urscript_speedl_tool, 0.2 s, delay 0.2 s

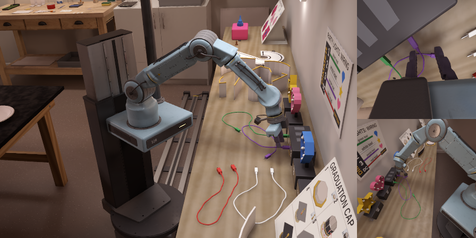R 369 816 1260, 26 95 -15, -52 1 -86, 34. Base. Camera 888, -3 48 88, 100 7 0

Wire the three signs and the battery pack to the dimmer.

speedl(in_tool([-0.011, 0.037, 0.001, -0.39, -0.07, 1.27]), a=5)
rq_move(136)
set_base([0.000, 0.000, 0.00])
